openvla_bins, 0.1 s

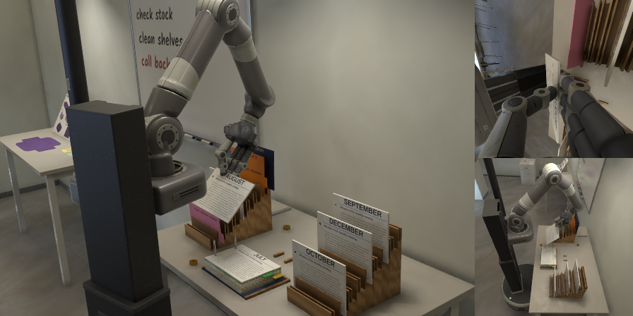R -40 45 1876, -42 91 -6, 71 37 60, 0, tips 0 -5 172, 30 14 190, 0 15 190, -30 17 190. Base. Camera 861, -6 -96 -28

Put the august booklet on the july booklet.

134 136 121 120 125 139 0 128 128 128 128 128 128 128 128 128 128 128 128 128 128 128
